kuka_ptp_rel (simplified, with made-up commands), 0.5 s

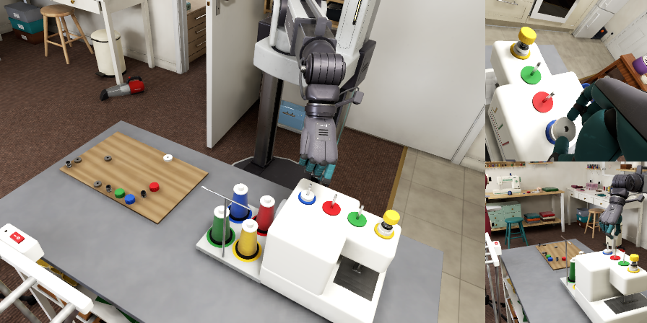R joints -31 96 114 2 -66 -5, 616 369 282, -9 -8 -99, 80 58 -12, 8, tips 18 27 105, 18 67 105, 7 33 72, -8 29 65, -17 31 58. Torso joints 694. Base. Camera 1201 523 798, -65 -39 -65, -56 82 6

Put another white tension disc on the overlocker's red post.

PTP_REL {A1 -2.89, A2 -1.26, A3 44.4, A4 -1.58, A5 1.33, A6 3.15}
GRIP(0.0)
